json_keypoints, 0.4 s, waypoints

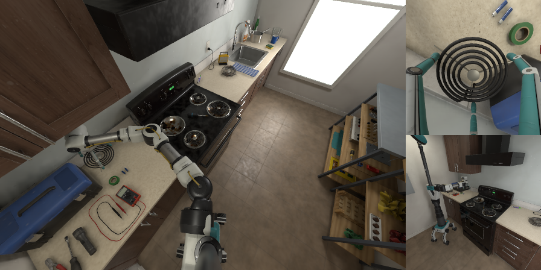R 744 -412 113, 23 1 -97, 34 94 9, 175, tips 0 -97 198, 84 49 199, -84 49 199. Base. Head -85 56. Camera 13 -81 958, 4 -55 -83, -100 -8 0
{"arm": {"points": [717.3, -413.2, 229.9, 711.7, -503.2, 104.4, 777.1, -320.4, 121.7], "thumb": [0.0, -97.3, 198.2], "index": [83.7, 48.6, 198.6], "middle": [-83.6, 49.2, 198.7]}, "base": [0.0, 0.0, 0.000], "head": [-1.489, 0.978]}

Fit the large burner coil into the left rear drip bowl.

{"arm": {"points": [608.6, -506.7, 227.4, 596.6, -593.6, 103.1, 661.6, -418.8, 115.2], "thumb": [0.0, -76.8, 203.7], "index": [56.4, 32.0, 205.6], "middle": [-57.3, 32.9, 205.5]}, "head": [-1.486, 0.978]}
